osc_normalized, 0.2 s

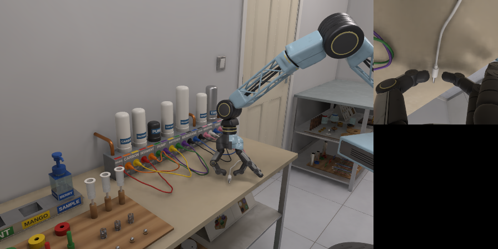R 275 675 822, -21 3 -98, -39 -92 5, 26, tips 0 -26 158, 30 122 160, 0 23 160, -30 122 159. Base. Camera -698 1157 1415, 91 -27 -33, -29 -96 0

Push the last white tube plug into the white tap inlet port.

[0.003, 0.003, -0.079, -0.002, 0.000, 0.008, 0.73, 0.000, 0.023, 0.001, 0.000, -0.006, 0.005, 0.000, -0.020, -0.001, 0.000, -0.008, 0.008, 0.000, 0.000, 0.000]
